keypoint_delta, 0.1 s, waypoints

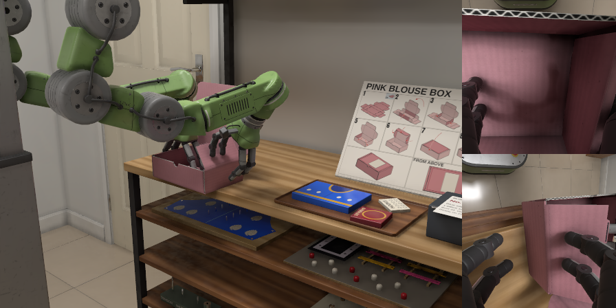R -18 403 1329, -43 82 37, -56 -57 60, 72, tips 18 -50 147, 18 38 146, -18 36 146, -18 -42 147. L -153 469 1484, -4 100 3, -72 -4 69, 126, tips 19 74 147, 18 -75 147, -18 -75 146, -18 74 147. Base. Camera 1266, 0 28 96, 100 1 0

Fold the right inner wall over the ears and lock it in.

R490500514494495508506505496t500509500i500498500m500500501r500505500 L501516494491489504478509518t500498501i500519506m500523507r500499501 B500501500
